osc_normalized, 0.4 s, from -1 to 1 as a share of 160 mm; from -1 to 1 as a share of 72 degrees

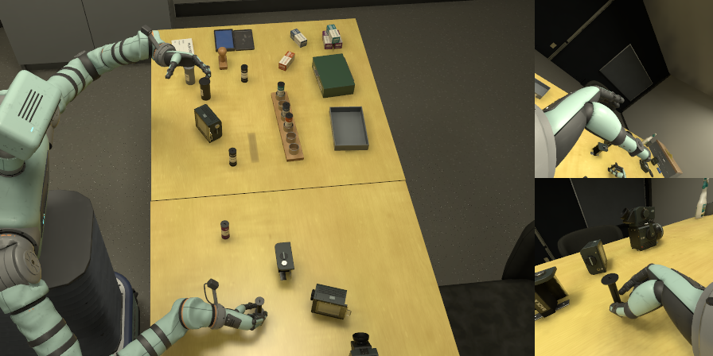R 648 -256 763, 61 56 -56, 67 -74 0, 10, tips 13 24 105, 13 56 106, 5 36 63. L 512 232 1161, 4 -99 16, -100 -3 3, 81, tips 13 10 103, 18 -89 104, 3 -89 105. Camera 565 -933 2258, 8 59 -80, 99 -11 2

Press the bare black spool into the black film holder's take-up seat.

[0.000, 0.000, 0.000, 0.000, 0.000, 0.000, 1.00, 0.001, 0.042, 0.000, 0.007, -0.050, 0.001, 0.000, 0.000, 0.000, 0.000, 0.000, 0.000, 0.000, 0.000, 0.000, -1.00, 0.000, 0.000, 0.000, 0.000, 0.000, 0.000, 0.000, 0.000, 0.000]
